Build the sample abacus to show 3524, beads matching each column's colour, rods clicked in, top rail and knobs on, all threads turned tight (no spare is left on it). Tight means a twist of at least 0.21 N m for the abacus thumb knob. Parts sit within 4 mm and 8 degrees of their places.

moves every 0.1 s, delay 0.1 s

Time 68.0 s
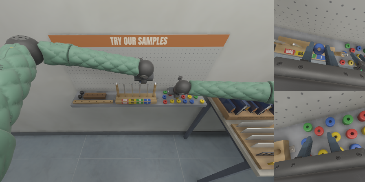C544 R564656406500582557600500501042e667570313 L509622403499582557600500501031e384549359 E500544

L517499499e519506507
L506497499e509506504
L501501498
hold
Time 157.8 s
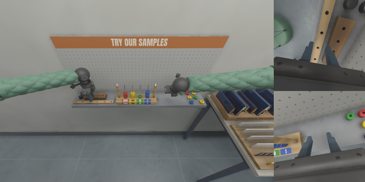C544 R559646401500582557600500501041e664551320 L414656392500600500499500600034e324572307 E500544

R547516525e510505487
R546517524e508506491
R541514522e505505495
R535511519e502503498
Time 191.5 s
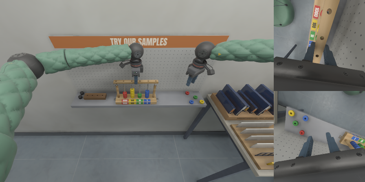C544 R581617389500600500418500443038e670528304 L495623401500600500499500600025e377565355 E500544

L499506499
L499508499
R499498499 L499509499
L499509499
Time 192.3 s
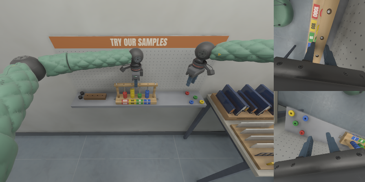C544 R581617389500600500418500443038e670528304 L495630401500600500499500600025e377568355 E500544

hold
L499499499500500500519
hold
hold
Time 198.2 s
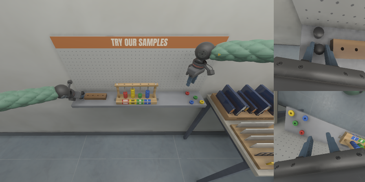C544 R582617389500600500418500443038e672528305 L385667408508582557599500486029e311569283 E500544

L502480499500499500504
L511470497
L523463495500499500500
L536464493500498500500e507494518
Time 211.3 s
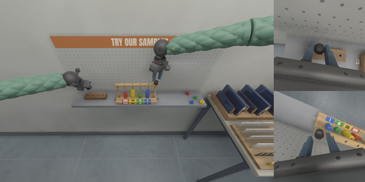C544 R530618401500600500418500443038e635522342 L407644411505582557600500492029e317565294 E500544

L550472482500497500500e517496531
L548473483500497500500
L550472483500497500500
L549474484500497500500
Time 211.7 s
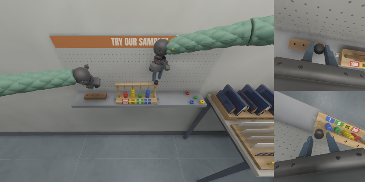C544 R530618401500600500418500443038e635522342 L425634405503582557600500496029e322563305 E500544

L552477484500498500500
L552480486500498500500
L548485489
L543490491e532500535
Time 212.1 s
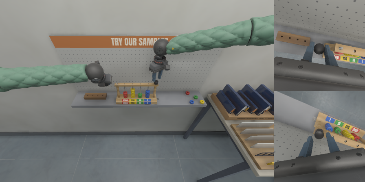C544 R530618401500600500418500443038e635521342 L445624399500582557600500500029e332563319 E500544

L533494493
L520497495
L509499497
hold
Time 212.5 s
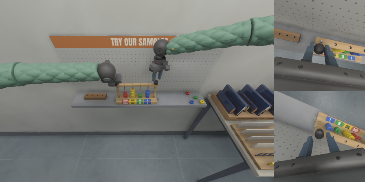C544 R530618401500600500418500443038e634521342 L462621395500582557600500500029e341563329 E500544

hold
hold
hold
hold
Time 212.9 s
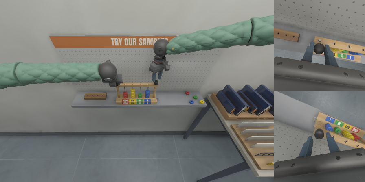C544 R530618401500600500418500443038e635521342 L462621395500582557600500500029e342563330 E500544

hold
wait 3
L500499506
L499499514500499500500
L500500516
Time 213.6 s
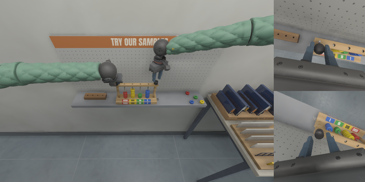C544 R530618401500600500418500443038e635521342 L462621396500582557600500500029e342563330 E500544

L501500513
L501500507
L501501501
L500503499
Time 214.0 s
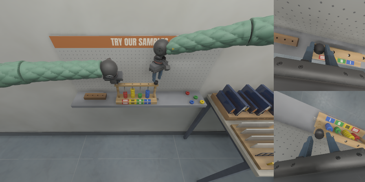C544 R530618401500600500418500443038e635521342 L462622402499582557600500501029e343563331 E500544

L500504499
L500504499
L500503499
L500501499
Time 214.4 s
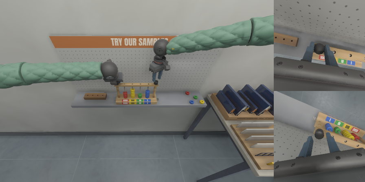C544 R530618401500600500418500443038e635521342 L462624402500582557600500501029e343564331 E500544

hold
hold
L500498499
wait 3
L500499499500500500511
hold
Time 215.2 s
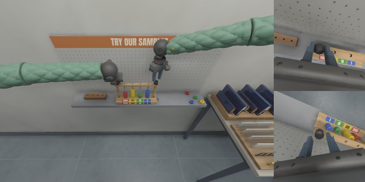C544 R530618401500600500418500443038e635521342 L462624402500582557600500501029e343564331 E500544

hold
hold
L500495498
L500489497
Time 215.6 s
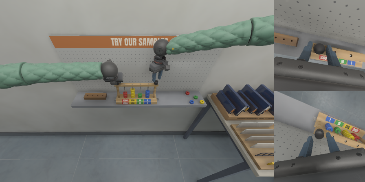C544 R530618401500600500418500443038e635521342 L462624402500582557600500501040e343564331 E500544

L500482497500498499500
L501479497499494497500
L501481497498488492497
L500485498496479486500
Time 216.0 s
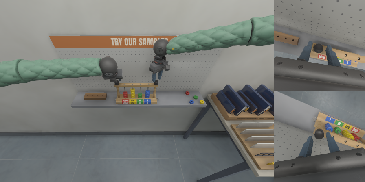C544 R530618401500600500418500443038e635521342 L462618402499583556600497507040e343562331 E500544

L499488499495472482500
L499489500494469481500
L500489500494467481500e505511504
L500489499494467482500e507510505
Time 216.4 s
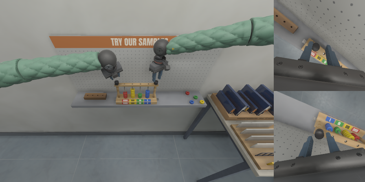C544 R530618401500600500418500443038e635521342 L461613402499587549585474546037e343565331 E500544

L501488498494466482500e507509505
L500488498494465483500
L500488498494465484500
L500488498494464485500
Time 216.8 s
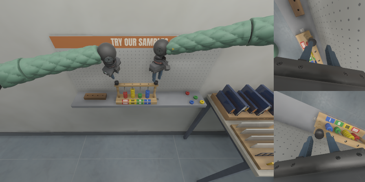C544 R530618401500600500418500443038e635521342 L461609402499591541543463582037e345568332 E500544

L500489498495464486500
L501489498495464486500
L501488499494465487500e509506507
L501488499494464488500
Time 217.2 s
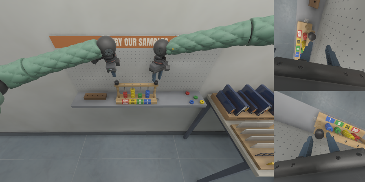C544 R530618401500600500418500443038e635521342 L462604401500594533488467594037e347572333 E500544

L500491499494463489500
L501497498494462489500
L501503498494463490500
L501508498494462491500
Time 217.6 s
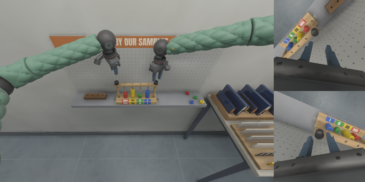C544 R530618401500600500418500443038e635521342 L462602401500597525442479579037e350575335 E500544

L500512499494463493500e509515504
L500514498494462493500e509516503
L501514498494462494500e509516503
L501514498494462495500
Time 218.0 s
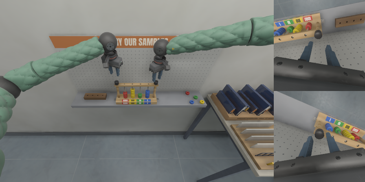C544 R530618401500600500418500443038e635521342 L462608401500599515405495531037e352581336 E500544

L501513498494462496500e506508503
L500514498494462496500e505499504
L500511498495464497500e506501504
L500511498495467498500e507508503
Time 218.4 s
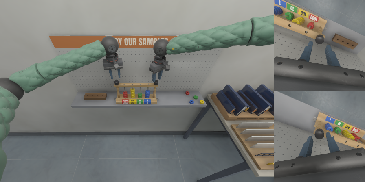C544 R530618401500600500418500443038e635521342 L462614401500600506403501476037e354584336 E500544

L500509498496473499500
L500506498497481500500
L500503498498489500500
hold
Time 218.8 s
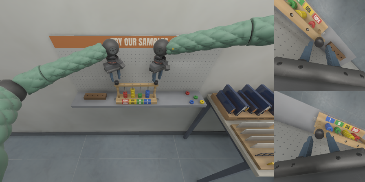C544 R530618401500600500418500443038e635521342 L462618400500600501416500446037e355586337 E500544

L500499499500499500500
hold
hold
R500501499500497500500 L500501499
R500504499500495500500 L500504499
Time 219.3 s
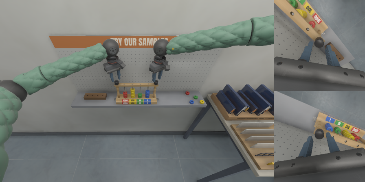C544 R530618401500600500418500443038e635521342 L462618400500600500418500443037e355587337 E500544

R500508499500493500500 L501508499
R500510499500491500500 L501510499
R500511499500490500500 L500511499
R500509499500491500500 L500510499
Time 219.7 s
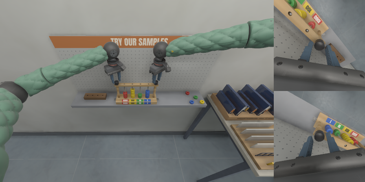C544 R530622401500600500425500434038e634524343 L462622400500600500418500443037e356588336 E500544

R500506499500493500500 L500506499
R500504498500496500488 L500503498500500500489
R501501498500500500500 L500501498500502500500
R501499499501506500500 L500500499500507500500
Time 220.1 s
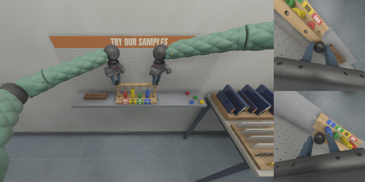C544 R530625401500600500431500428038e634526343 L462625400500600500418499443029e355590335 E500544

R500499499501525500500e492499505 L500500499500526500500
R500499499500545500500 L500500499500545500500
R500499499500555500500e492498505 L500500499500554500496e500491503
R500499500500558500496 L500500498500558500500
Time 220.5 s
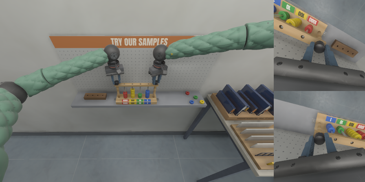C544 R530625401500600500407500464029e634525344 L462625401500600500401500484029e355588336 E500544

R500499500500558500500e491496505 L500500498500559500500
R501499500500557500500 L500499498500558500500
R501499500500558500500e492495504 L499499498500558500500
R501499500500558500500 L499500498500558500500
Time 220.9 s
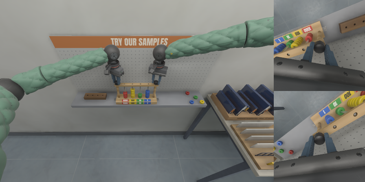C544 R529625401500600500411500546029e633522344 L462625401500600500422500563029e354584337 E500544

R502499499500557499500 L499500499500557501500e502491504
R502499499500557499500e491497505 L499500499500557501500
R502499499500557500500e491494504 L499500499500557501500
R502499499500557500500 L499500499500557501500
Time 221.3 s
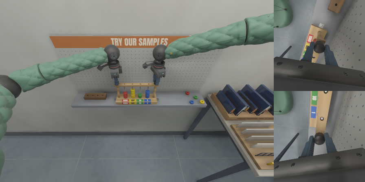C544 R529625401500600500474500597029e631518344 L462625401500600500494500600029e353580337 E500544

R502499498500558499500e489494505 L499500499500558501500
R502499498500554499510 L499500499500554500510
R502499498500532499509 L499499499500533500509
R502499498500506500500 L499499499500507501500
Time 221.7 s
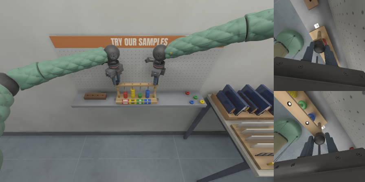C544 R529625401500600500544500590033e629514344 L462625400500600500561500579029e353577337 E500544

R501498498500477500500e496507505 L499499500500477501500
R501498498500455500500 L500499499500454500500
R500498499500444500500 L500499499500444500500e505508502
R500499499500443500500 L501499498500443500500
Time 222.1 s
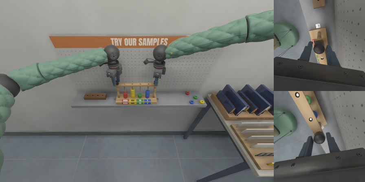C544 R530625401500600500511500599038e630515343 L462626400500600500531500595038e353579337 E500544

R500499499500443500500e497513506 L501497499501443500500
R500499499500443500500 L501499499501442500500
R500498499500443500500 L500499499500443500500
R500499498500443500500e499513505 L500499499500444500500e506508503
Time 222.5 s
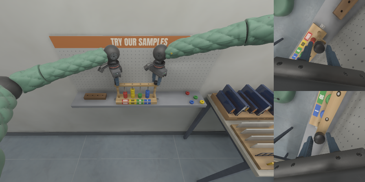C544 R530625401500600500442500581038e631519343 L462626400500600501459499591038e353582336 E500544

R500499499500443500500 L500498499500443500500
R500498499501443500500e497511505 L500498499500443500500
R500499499500442500500 L500499498500442500500
R500499499500443500500e497511505 L500499498500443500500
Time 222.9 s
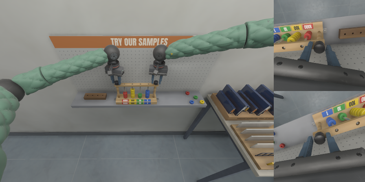C544 R530625401500600500400500501038e633523343 L462626400500600500402500521038e354585336 E500544

R500500498500443500500 L500499499500443500500
R500498498500447500488 L500499499500447500488
R500498499500467500500e497507504 L500498499501467500500
R500499499501494500500 L501499499501494500500
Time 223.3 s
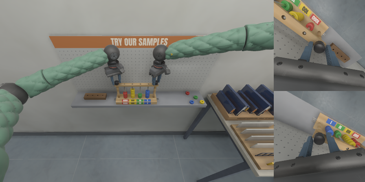C544 R530625401500600500428500431036e634526343 L462626400500600500415500447029e355590335 E500544

R500499499501523500500 L500499498500523500500e502493504
R500499499500545500500 L500499498500545500500
R500499499500555500496e492498505 L500499498500555500496
R500499499500558500500 L500499498500559500500
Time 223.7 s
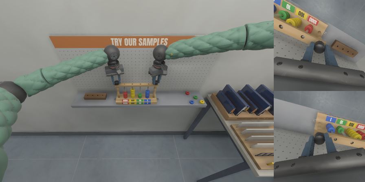C544 R530625401500600500407500464029e634525343 L462626400500600500401500483029e355588336 E500544

R501499499500559500500e491496505 L500499498500559500500
R501499499500559500500 L500499498500559500500
R501499499500558500500e491497505 L499499498500559501500
R501499499500557500500 L499499498500558501500
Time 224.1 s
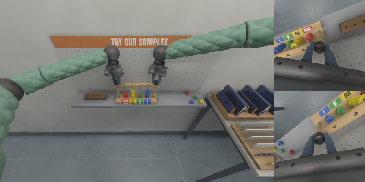C544 R530625401500600500411500546029e633522343 L462626400500600501422500562029e354584336 E500544

R501499499500558500500e491496505 L499499499500558501500e502491504
R501499499500558500500 L499499499500558501500
R502499499500558500500e490495505 L499499499500559501500
R502499498500557500500 L499499499500559501500
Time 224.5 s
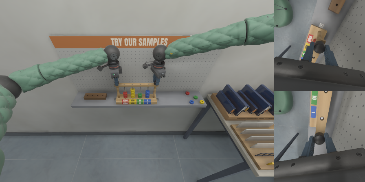C544 R529626401500600500475500597029e631519344 L462626400500600500494500600029e353581337 E500544

R502499498500557500500e490494504 L499499499500558501500
R502499498500555500500 L499499499500555501500
R502499498500535499500 L499499499500536500500e502494503
R502499498499514499500
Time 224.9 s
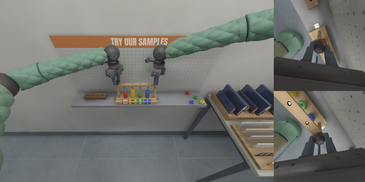C544 R529625401499600501550500587029e629514343 L462626400500600500566500575029e353578337 E500544

L499499500500503501500
R502499498500500500500
hold
hold
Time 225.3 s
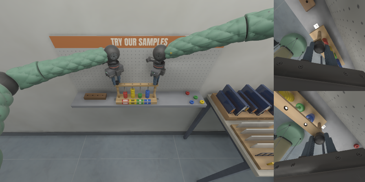C544 R529626401500600500554500584029e628514344 L462626400500600500570500572029e353576337 E500544

R500499499500500500500 L500499499500500500500
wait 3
R501499498500498500510 L500499499500499500510
R502499498500492500509 L499499500501493500509
R502499498500474500500 L499499500501474501500
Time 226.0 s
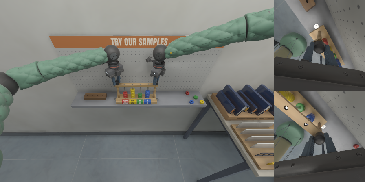C544 R529626401500600500553500585029e628514344 L462626400500600500569500573029e353576337 E500544

R502499498500455499500e499513505 L500498499500455501500
R501499498500445499500 L501498498500446500500
R500499498500443500500e500514505 L501499498500444500500e505509502
R501499498500442500500 L501499499500442500500
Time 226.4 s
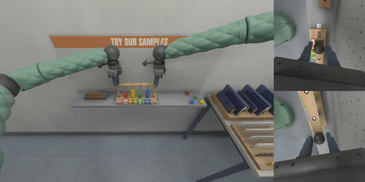C544 R530626401500600500490500600038e630517343 L462626400500600500511500599038e353579337 E500544

R500498499500443500500e500513504 L501498499500443500500
R500499499500442500500 L500499499500442500500
R500499499500442500500e499513505 L499499499500442500500e504510501
R500498499500442500500 L500499499500442500500
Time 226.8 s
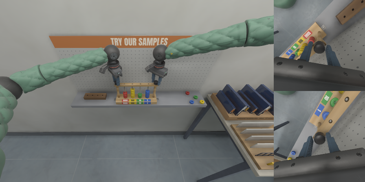C544 R530625401500600500427500568038e632520343 L462626400500600500442500582038e353582337 E500544

R500498499500443500500e497510505 L500498499501443500500
R500499498500443500500 L500499498500443500500
R500499499500442500500 L500499498500442500500
R500499499500443499500e497511505 L500499499500443500500e507511502
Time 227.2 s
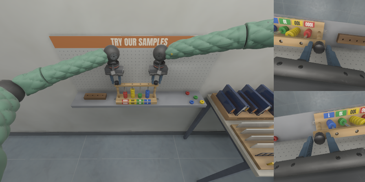C544 R530625401500600500400500490038e633524343 L462626400500600500401500511038e354586336 E500544

R500499499500447500489 L501499499500447500488
R500498499500468500500 L500498499500468500500
R501499499500493500500 L500498499500493500500
R500498499501523500496e492498505 L500498499501523500500
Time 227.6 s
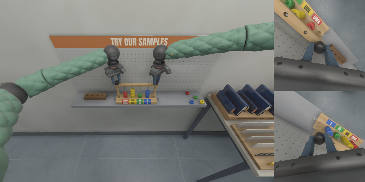C544 R530625401500600500429500429029e634527343 L462626400500600500416500445029e355589335 E500544

R500499499501546500500 L500498499501546500500
R500499499500557500500 L500498499500557500495
R501499499500558500500e492498505 L500498499500558500500e501490504
R501499499500557500500 L500498499500557500500
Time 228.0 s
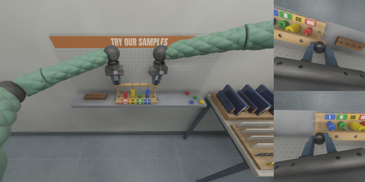C544 R530626401500600500401500485029e634525343 L462626400500600500400500506029e355587336 E500544

R501499499500557500500e491496505 L499498499500557500500
R501499499500558500500 L499498499500558501500
R501499499500558500500e490495505 L499498499500558501500
R501499499500557500500 L500498499500557500500
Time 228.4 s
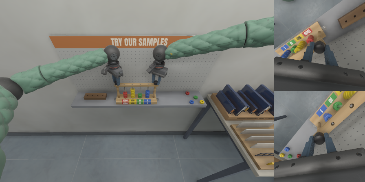C544 R529626401500600500423500563029e632522344 L462626400500600500437500578029e354583336 E500544

R501499499500557500500 L499498499500557500500e502491504
R501499498500557500500 L499498499500557501500
R502499498500558500500e491495504 L499498499500557501500
R502499498500558500500 L499498499500558500500
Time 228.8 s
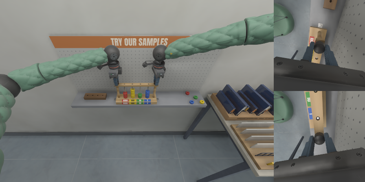C544 R529626401500600500495500600029e631518344 L462626400500600500516500599029e353579337 E500544

R502499498500552500510e490495505 L499498499500553500510
R501498498500532499500 L499498499501532501509
R501498498500506499500 L499498499501506501500
R501498498500477500500 L501499499500476500500
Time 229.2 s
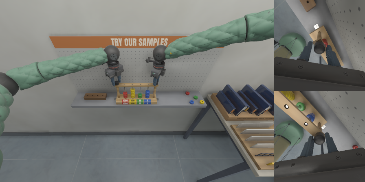C544 R529626401500600500552500586039e629514344 L462626400500600500568500573039e353577337 E500544

R501499499500455500500e500514504 L501499499500454500500e505507502
R501499499500445500500 L501499499500445500500
R500499499500442500500e499514505 L500498499500443500500
R500499498500443500500 L500499499500443500500
